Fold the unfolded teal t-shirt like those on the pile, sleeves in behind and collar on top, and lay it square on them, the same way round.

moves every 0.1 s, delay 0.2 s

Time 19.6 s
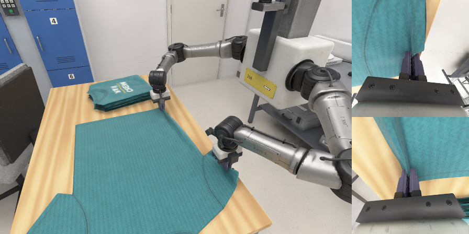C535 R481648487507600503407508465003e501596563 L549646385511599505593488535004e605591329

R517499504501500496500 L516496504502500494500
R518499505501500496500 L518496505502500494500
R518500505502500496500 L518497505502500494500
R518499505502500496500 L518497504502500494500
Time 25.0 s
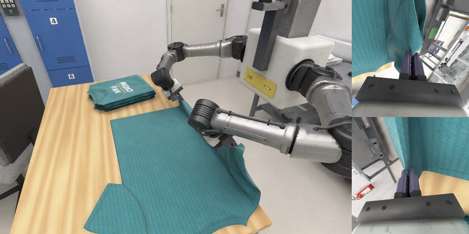C535 R505636491556580521425560472003e500593560 L544613378560577523572436527004e590569334

R492500497502500496500e496494491 L476509491e479497511
R493502497e496494492 L477512491500500499500e480503510
R493504497501500497500e497496492 L478515491500500498500e480502512
R493505498e498499493 L478517492501500498500e479500514
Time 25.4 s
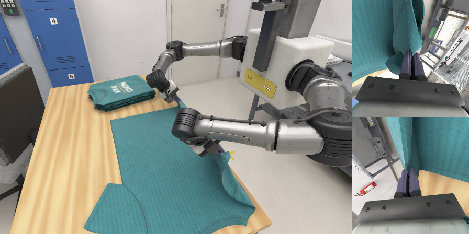C535 R502637489559577522428564473003e498590556 L533617374562575524570434527004e581568338

R494505498501500498500 L479519493e480504513
R495506498501500498500 L481520493500500499500
R496506499501500497500 L484521494500500498500
R497506499e498500493 L486519495
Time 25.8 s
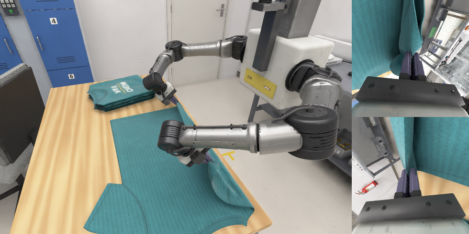C535 R499639489562575523430566474003e497591553 L525625371564573525568432526004e573570344

R497505499501500498500e498497494 L488518496500500499500
R497505499e498495495 L489517496
R497505499500500499500e498496495 L490516496500501499500
R498505499500500499500 L492515496
